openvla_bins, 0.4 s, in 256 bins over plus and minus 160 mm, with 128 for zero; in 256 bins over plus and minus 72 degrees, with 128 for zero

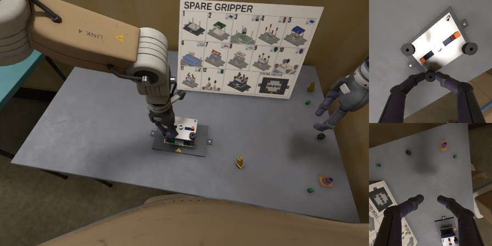R 367 -13 477, 0 50 87, -44 78 -45, 27, tips 0 -22 145, 0 22 146. L -64 26 580, 0 50 86, 72 60 -35, 16, tips 0 16 146, 0 -16 146. Base. Head -5 60. Camera 625, 0 -50 -87

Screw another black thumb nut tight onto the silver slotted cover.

128 128 128 128 128 128 55 128 128 128 128 128 128 128 128 128 128 139 147 52 128 138 131 128 115 132 128 128 128 128 128
